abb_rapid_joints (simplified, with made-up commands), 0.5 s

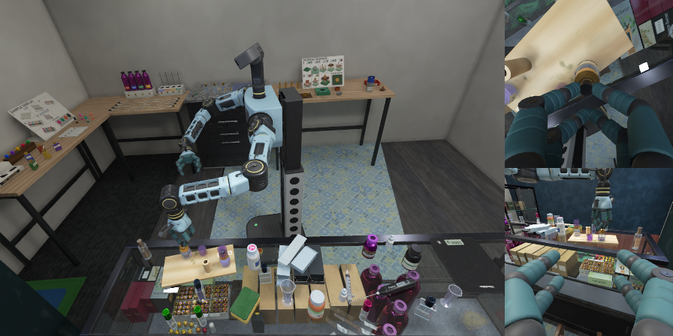R joints 76 19 -104 78 7 40 153, 446 154 1044, -18 98 -10, 98 18 2, 67, tips 19 -42 131, 19 41 131, -19 41 131, -19 -41 131. L joints 47 81 -47 79 -97 89 -40, 432 559 995, 1 2 -100, 82 -58 0, 8, tips 19 9 129, 19 -15 130, -19 -4 131, -19 5 130. Torso joints 762. Base. Camera 161 1226 1786, -3 -81 -59, -99 9 -8
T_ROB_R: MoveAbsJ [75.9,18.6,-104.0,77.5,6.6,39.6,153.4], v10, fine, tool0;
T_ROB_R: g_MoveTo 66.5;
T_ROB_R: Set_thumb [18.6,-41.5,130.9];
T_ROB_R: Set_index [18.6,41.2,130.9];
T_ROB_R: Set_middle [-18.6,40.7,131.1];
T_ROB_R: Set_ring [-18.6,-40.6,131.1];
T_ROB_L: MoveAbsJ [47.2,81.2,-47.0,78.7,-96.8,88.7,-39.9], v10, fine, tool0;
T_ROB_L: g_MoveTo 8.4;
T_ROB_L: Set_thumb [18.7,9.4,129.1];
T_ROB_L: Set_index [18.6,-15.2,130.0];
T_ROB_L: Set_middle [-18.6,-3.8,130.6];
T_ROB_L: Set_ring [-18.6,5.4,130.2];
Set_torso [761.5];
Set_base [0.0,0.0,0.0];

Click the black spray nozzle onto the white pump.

T_ROB_R: MoveAbsJ [76.0,18.5,-104.0,77.4,6.6,39.6,153.6], v10, fine, tool0;
T_ROB_R: g_MoveTo 66.3;
T_ROB_R: Set_thumb [18.6,-41.3,130.9];
T_ROB_R: Set_index [18.6,40.7,130.9];
T_ROB_R: Set_middle [-18.6,40.4,131.2];
T_ROB_R: Set_ring [-18.6,-40.4,131.2];
T_ROB_L: MoveAbsJ [47.5,80.4,-47.0,77.5,-96.6,89.4,-40.6], v10, fine, tool0;
T_ROB_L: g_MoveTo 0.0;
T_ROB_L: Set_thumb [18.7,8.9,128.6];
T_ROB_L: Set_index [18.6,-13.8,129.5];
T_ROB_L: Set_middle [-18.6,-2.3,129.7];
T_ROB_L: Set_ring [-18.6,4.5,129.2];
